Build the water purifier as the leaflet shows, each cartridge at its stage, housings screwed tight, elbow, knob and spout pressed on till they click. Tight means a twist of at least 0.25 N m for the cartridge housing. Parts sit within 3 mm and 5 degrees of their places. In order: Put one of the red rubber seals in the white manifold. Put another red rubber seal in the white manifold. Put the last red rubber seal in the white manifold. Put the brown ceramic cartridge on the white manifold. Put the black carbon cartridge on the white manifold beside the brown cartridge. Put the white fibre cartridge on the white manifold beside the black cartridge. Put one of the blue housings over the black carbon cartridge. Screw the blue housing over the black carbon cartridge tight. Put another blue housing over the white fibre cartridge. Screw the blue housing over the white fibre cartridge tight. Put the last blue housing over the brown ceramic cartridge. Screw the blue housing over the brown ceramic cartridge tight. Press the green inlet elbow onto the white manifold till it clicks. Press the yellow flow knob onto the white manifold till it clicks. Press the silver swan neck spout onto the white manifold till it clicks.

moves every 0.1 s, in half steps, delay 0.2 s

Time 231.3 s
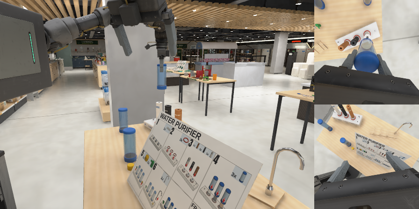C515 R496501371521586545590500457110e458463288 L507528545500600499505501600056e448450519

L500498500 B515500535
R507502508 L504506508 B519501545
B517501542
B511500527
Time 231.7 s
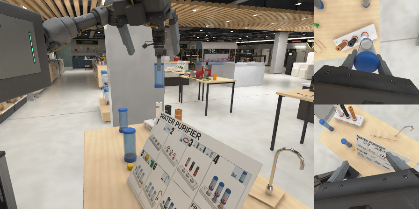C515 R499500376520586547592500462110e467463293 L502526550500600500500500600056e445450523

hold
R487494484 L492484486
L495484483
hold
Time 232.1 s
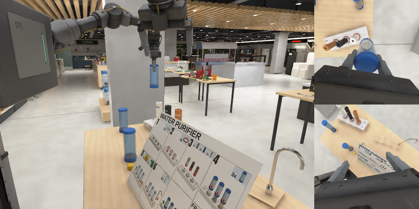C515 R508501391515587547595500470110e481463303 L495529565500600499491501600056e439451530

L504506504
hold
hold
hold
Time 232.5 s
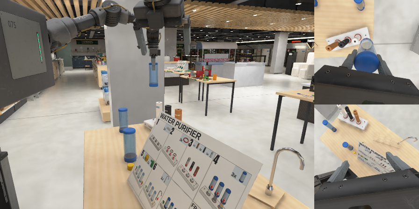C515 R506501388516586548595500469110e480463302 L495527562500600500492500600056e440450530

hold
hold
B499500499
B495500489
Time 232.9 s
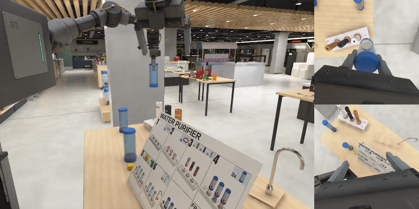C515 R506501389515586548595500470110e480463302 L495527563500600500492500600056e440450530

B488500472
R494498494 L497496494 B483501457
L495490487 B482501454
B486501465
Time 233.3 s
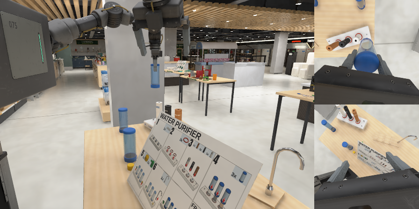C515 R504501385517587547594500466110e475463298 L499528559500600499495501600056e441450527

B493500485
R507502513 L503508512
hold
hold
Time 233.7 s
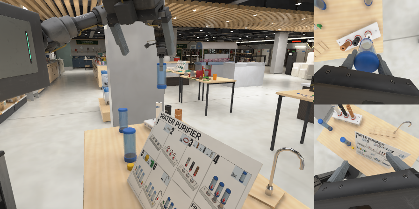C515 R494500367522586546590500457110e458464287 L507526541500600501505499600056e449450518

hold
hold
hold
hold
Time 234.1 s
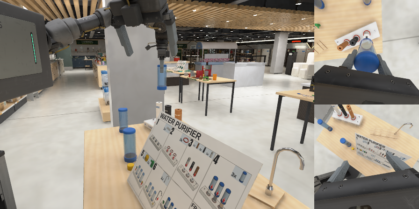C515 R496501372521587545591500458110e459463288 L507528546500600499505501600056e448451519

hold
hold
hold
B503500506
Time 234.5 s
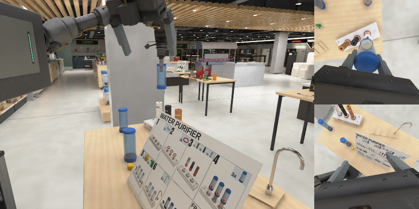C515 R496501370522586546590500457110e459463288 L507527544500600500505500600056e448450519

B509500521
B515501537
R508502509 L504506508 B518501545
R507502514 B517501539
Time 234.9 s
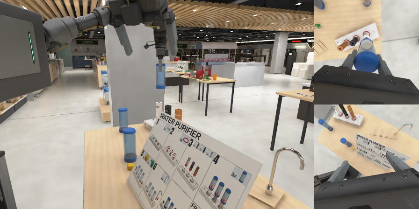C515 R497500373521586546591500460110e463463290 L504526547500600500502500600056e447450521

B510500522
R493498493
R490496482 L493486484
R490496482
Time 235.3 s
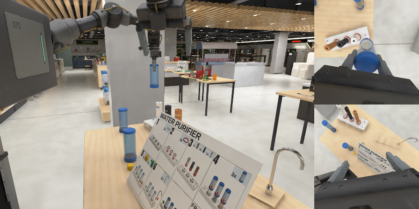C515 R508501391515587547595500470110e480463303 L496529565500600499491501600056e439450530

hold
hold
hold
hold
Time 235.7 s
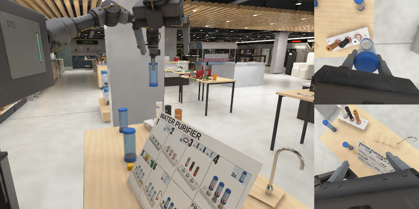C515 R505500387516586548595500469110e480463302 L494526561500600500492500600056e440450530

hold
hold
hold
B499500498
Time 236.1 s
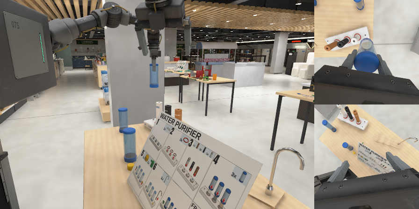C515 R506501389515586548595500469110e480463302 L495528563500600499492501600056e440451530

B494500486
B487500469
L497494494 B482501456
R491496486 L495488487 B482501455
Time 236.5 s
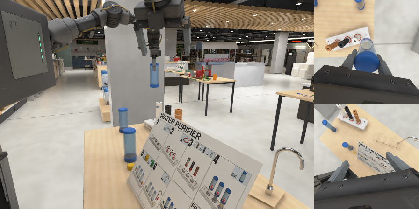C515 R506501387516587548595500468110e478463300 L497528561500600499493501600056e440450529

B487500467
L500500500
R507502513 L503510512
L505512516
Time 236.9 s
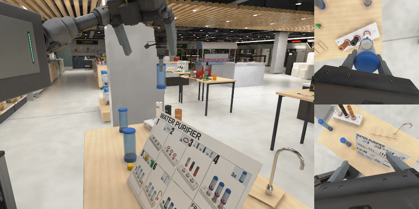C515 R495500369522586546590500457110e458463287 L507526543500600500505500600056e449451518

hold
hold
hold
hold
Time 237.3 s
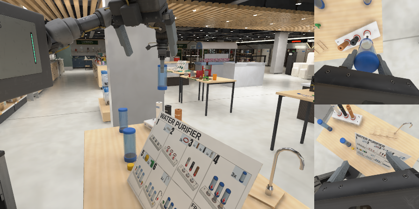C515 R496501372521587545590500457110e458463288 L508529545500600499505501600056e448451519

hold
hold
hold
hold
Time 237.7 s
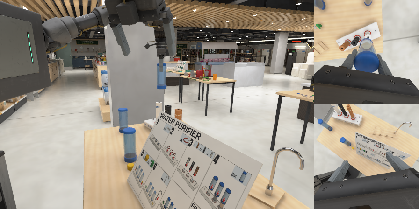C515 R495501369522586546590500457110e458463288 L507527543500600500505500600056e448450519

B503500507
B510500522
R502500501 B517501539
L505506509 B519501546
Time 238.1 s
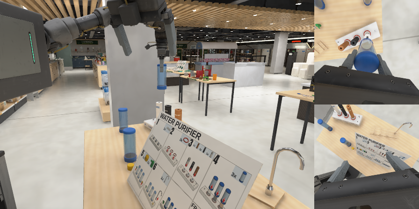C515 R496501371521586546591500458110e459463288 L507527545500600500504500600056e448450519

B516501541
B509500522
L493492493
R489494483 L492486483
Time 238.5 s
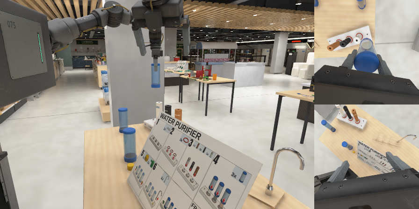C515 R506501388516587548595500468110e478463301 L497528562500600499493501600056e441450529

hold
hold
hold
hold
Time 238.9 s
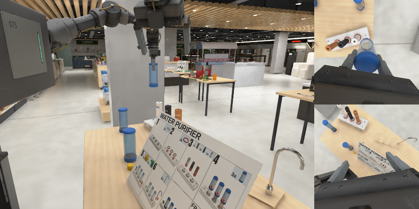C515 R505500388516586548595500469110e480463302 L494526562500600500492500600056e440450530

hold
hold
hold
hold
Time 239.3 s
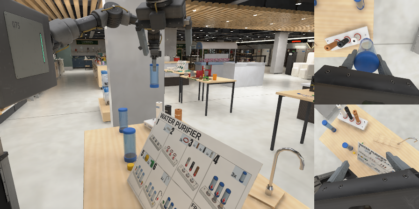C515 R507501389515587548595500469110e480463302 L496528563500600499492501600056e440450530

B499500497
B493500484
B486500467
L496494493 B481501455
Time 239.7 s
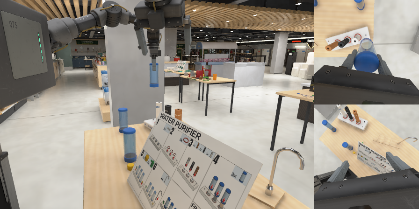C515 R506501388516586548595500469110e480463302 L496527562500600500492500600056e440450529

R491496486 B482501456
B488500469
hold
R509504515 L506510512
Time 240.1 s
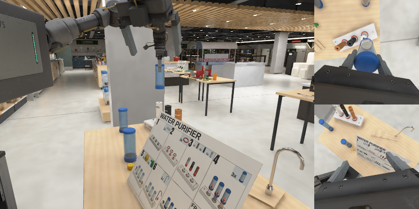C515 R497500373521586546591500459110e462463290 L505527547500600500503500600056e447451520

hold
hold
L495492496
hold
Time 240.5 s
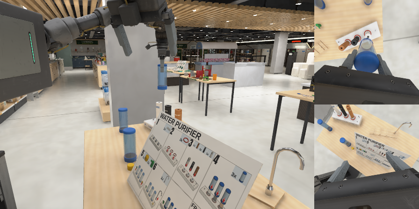C515 R496501371522586545590500457110e458464288 L508528544500600499505501600056e449450519

hold
hold
hold
hold
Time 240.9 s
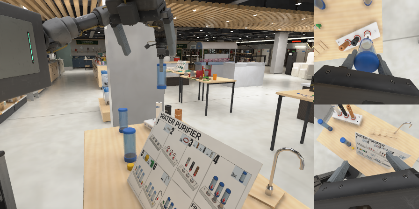C515 R495500369522586546590500457110e459463288 L507527544500600500505500600056e448450519

hold
B504500510
B511500526
L500500503 B517501542
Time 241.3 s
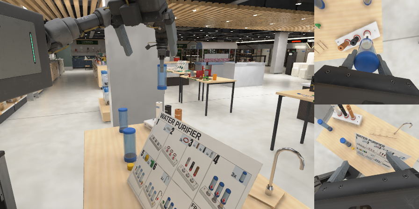C515 R496501371522586545590500457110e459463288 L508528545500600499505501600056e448451519

B519501547
R507502514 L504508511 B515501537
R499498504 B508500518
R490496490 L496490490
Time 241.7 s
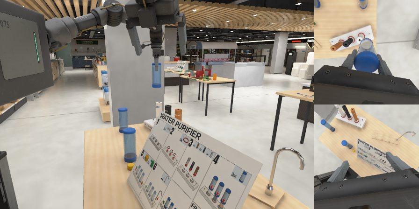C515 R504501383517586548594500466110e475464298 L498527558500600500495500600056e442450527

hold
hold
L501500499
hold
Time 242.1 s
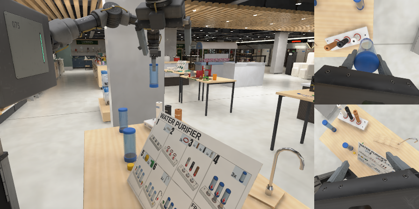C515 R506501389515586548595500470110e481463302 L495527563500600499492501600056e440450530

hold
R499498501
hold
hold
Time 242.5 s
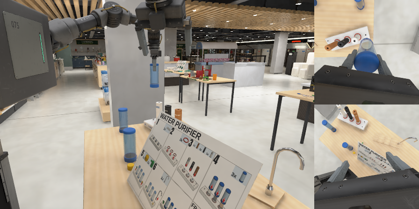C515 R507501389515586548595500469110e480464302 L496528563500600499492501600056e440451529

hold
B498500495
B492500481
B485500464
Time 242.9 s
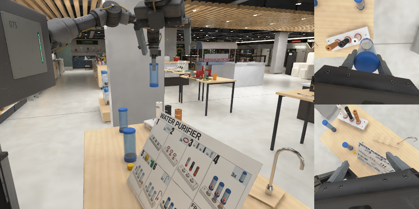C515 R506501388516586548595500469110e480463302 L495527562500600500492500600056e440450529

L497492492 B481501453
R491496486 B483501457
B489500474
L502502504
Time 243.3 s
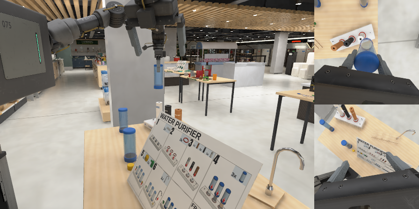C515 R500501377519587546592500461110e466463292 L504528551500600499500501600056e446451523

R509504517 L505512516
hold
hold
hold
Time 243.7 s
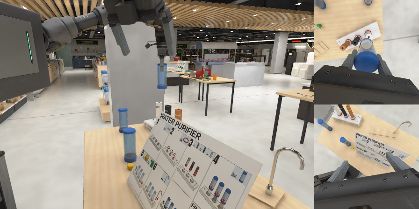C515 R495501369522586546590500457110e458464287 L508527543500600500505500600056e449450518

R493496487
L498494493
hold
hold
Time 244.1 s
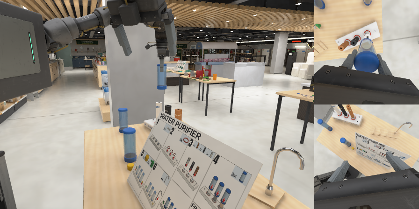C515 R495501370522586546590500457110e459463288 L507527544500600500505500600056e448451519

hold
B501500502
B505500513
B512500530
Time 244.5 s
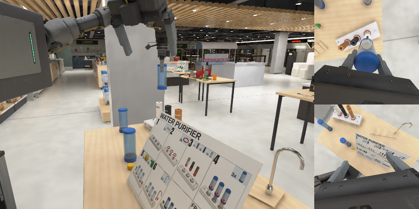C515 R496501371522586545590500457110e459463288 L508528545500600499505501600056e448451519

L502502504 B518501544
R508502512 L504508511 B519501546
B514500534
L497498500
